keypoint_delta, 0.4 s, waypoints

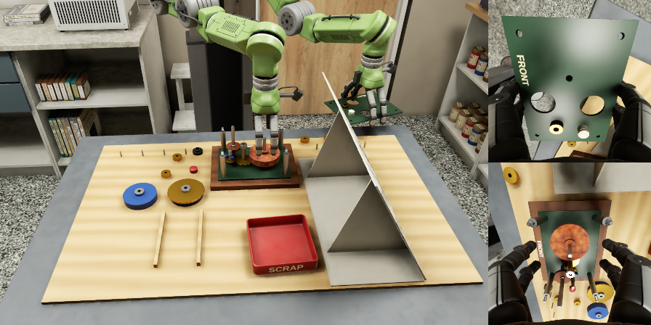R 43 588 863, 0 100 1, 5 1 -100, 101, tips 18 -59 147, 18 58 147, -18 58 147, -18 -58 146. L 354 633 1069, 0 100 0, 38 0 -93, 126, tips 18 74 145, 18 -76 144, -18 -76 144, -18 73 145. Base. Camera 698, -1 61 79, 100 2 0

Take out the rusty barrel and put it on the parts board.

R500548500501501474499500523t500504500i500495500m500495500r500505500 L500498500497499506502499493t500448504i500567501m500569501r500438502 B500500500
